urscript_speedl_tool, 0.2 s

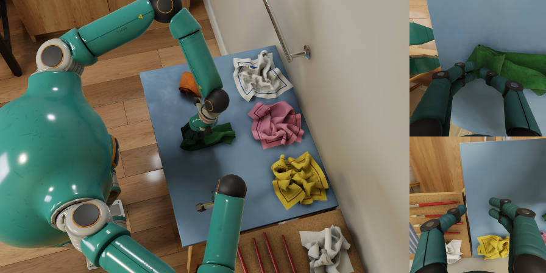R 115 1299 338, -1 100 0, -27 0 96, 40, tips 0 -29 145, 12 28 147, -12 28 147. L 30 1383 613, -26 96 -8, 93 28 26, 6, tips 0 12 145, 12 -12 147, -12 -12 146. Base. Camera 2180, 4 91 41, 100 -5 0

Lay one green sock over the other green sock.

speedl(in_tool([0.000, 0.000, 0.000, 0.00, 0.00, 0.00]), a=5) # right
rq_move(174) # right
set_thumb([0.000, 0.000, 0.000]) # right
set_index([0.000, 0.000, 0.000]) # right
set_middle([0.000, 0.000, 0.000]) # right
speedl(in_tool([0.000, -0.003, -0.005, 0.22, -0.01, 0.00]), a=5) # left
rq_move(236) # left
set_thumb([0.000, 0.012, 0.003]) # left
set_index([0.000, -0.013, 0.004]) # left
set_middle([0.000, -0.013, 0.002]) # left
set_base([0.000, 0.000, 0.00])
